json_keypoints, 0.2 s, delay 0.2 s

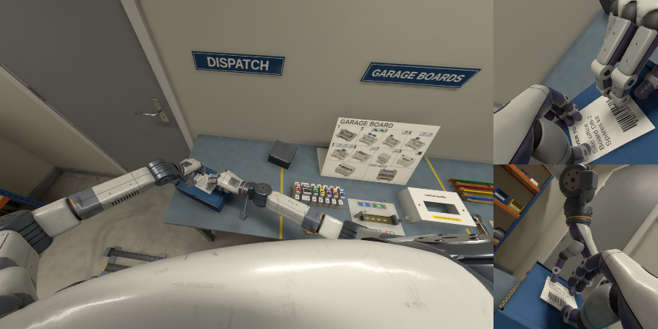R 454 89 111, 38 61 -70, 36 59 72, 26, tips 15 26 124, 24 67 125, 7 67 125, -10 40 66, -21 39 59. L 511 164 94, 1 -1 -100, -81 58 -1, 33, tips 15 -22 124, 21 -71 125, 4 -71 125, -12 -72 121, -28 -74 109. Base. Head -8 57. Camera 118 -9 761, 54 -7 -84, -13 -99 0
{"right": {"points": [408.5, 16.0, 194.7, 445.7, 75.6, 94.7, 462.4, 102.9, 127.8], "thumb": [15.1, 25.7, 124.4], "index": [23.9, 66.7, 124.9], "middle": [6.6, 66.8, 125.1], "ring": [-9.7, 39.8, 65.7], "little": [-21.0, 39.2, 59.4]}, "left": {"points": [509.4, 165.0, 214.2, 488.9, 179.3, 93.9, 532.3, 148.1, 94.6], "thumb": [14.8, -22.3, 124.4], "index": [20.7, -70.7, 125.3], "middle": [3.7, -70.9, 125.3], "ring": [-12.4, -71.6, 121.4], "little": [-27.7, -73.9, 109.2]}, "base": [0.0, 0.0, 0.000], "head": [-0.131, 0.992]}

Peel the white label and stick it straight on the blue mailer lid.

{"right": {"points": [402.3, 4.3, 196.6, 439.4, 63.8, 96.6, 456.1, 91.1, 129.7], "thumb": [14.8, 25.6, 124.3], "index": [23.9, 66.8, 124.9], "middle": [6.6, 66.5, 124.8], "ring": [-9.8, 39.8, 65.9], "little": [-21.4, 38.8, 58.9]}, "left": {"points": [510.6, 165.4, 210.1, 487.9, 181.4, 90.0, 534.0, 148.4, 90.3], "thumb": [14.7, -21.8, 123.9], "index": [20.7, -75.6, 126.3], "middle": [3.3, -72.0, 126.1], "little": [-27.8, -73.8, 109.2]}, "base": [0.0, 0.1, 0.000], "head": [-0.129, 0.991]}
